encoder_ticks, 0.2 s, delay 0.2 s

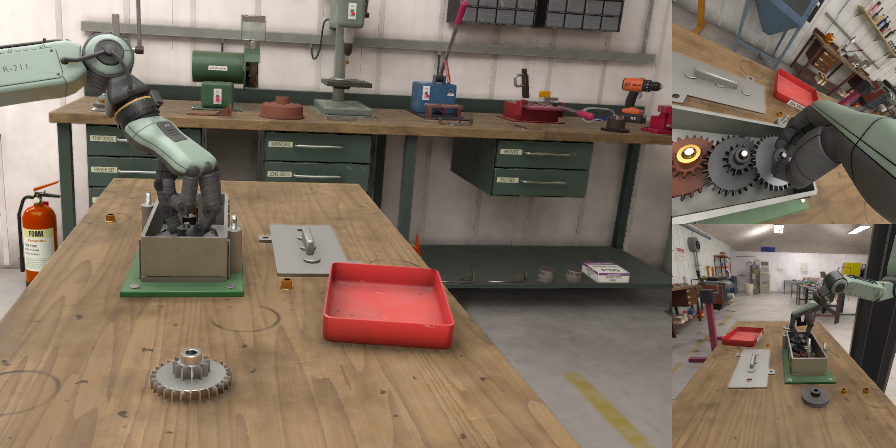R joints 51 -3 103 -28 -76 52, 303 -402 80, 0 0 -100, -20 -98 0, 19, tips 20 36 148, 31 74 149, 7 74 150, -13 49 74. Torso joints 833. Base. Camera -639 -775 364, 95 15 -26, 17 -98 6
2625,2016,3214,1724,1181,2640,19,20,36,148,31,74,149,7,74,150,-13,49,74,833,0,0,2048

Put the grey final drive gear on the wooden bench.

2625,2016,3237,1726,1161,2630,4,22,62,138,29,62,144,7,60,143,-13,50,69,833,0,0,2048
